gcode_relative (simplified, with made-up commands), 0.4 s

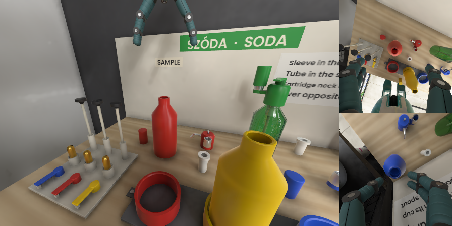R 450 -609 248, 1 1 -100, 77 64 2, 51, tips 0 -35 145, 12 34 146, -12 34 146. L 568 6 361, 0 1 -100, 0 -100 -1, 126, tips 0 75 145, 12 -74 147, -12 -74 147. Base. Camera 201 -1 300, 93 -1 -37, -1 -100 0

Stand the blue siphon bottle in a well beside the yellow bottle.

T1 G91 G1 X-3.6 Y1.8 Z-33.9 A0.0 B-0.5 C0.1 S51.8
